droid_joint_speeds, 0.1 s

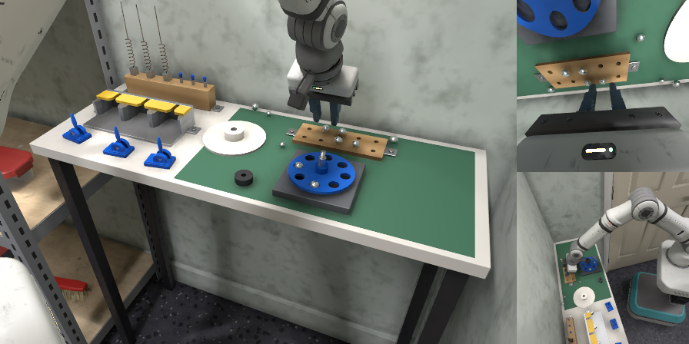R joints -18 47 90 8 19 -14, 712 227 808, 37 17 -91, -43 90 0, 24. Torso joints 443. Camera 189 -224 1192, 49 63 -60, 78 -63 -2

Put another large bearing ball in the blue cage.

[0.00, 0.19, -0.15, 0.02, -0.03, -0.02, 0.78, 0.000]
